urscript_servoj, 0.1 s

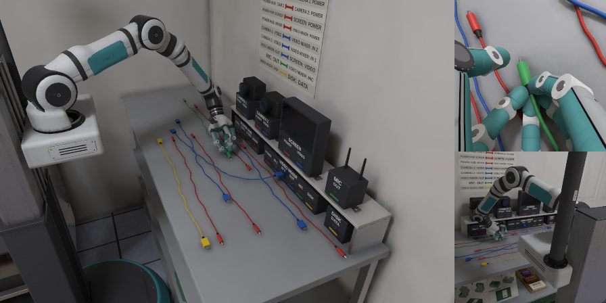R joints -22 67 75 -43 64 -40, 637 66 25, 0 -66 -75, -1 75 -66, 30, tips 0 -44 147, 9 -1 146, 6 11 149, -6 11 148, -9 -1 146. Torso joints 790. Base. Camera 175 -1009 755, 33 78 -53, 92 -40 0
servoj([-0.3817, 1.1676, 1.3115, -0.7556, 1.1131, -0.6961])
rq_move(206)
set_thumb([0.000, -0.044, 0.147])
set_index([0.009, -0.001, 0.146])
set_middle([0.006, 0.011, 0.149])
set_ring([-0.006, 0.011, 0.148])
set_little([-0.009, -0.001, 0.146])
set_torso([0.790])
set_base([0.000, 0.000, 0.0000])

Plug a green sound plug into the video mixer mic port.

servoj([-0.3937, 1.1154, 1.3693, -0.7883, 1.0920, -0.7034])
rq_move(231)
set_index([-0.007, 0.004, 0.136])
set_middle([0.004, 0.006, 0.147])
set_ring([-0.004, 0.006, 0.147])
set_little([0.008, 0.004, 0.136])
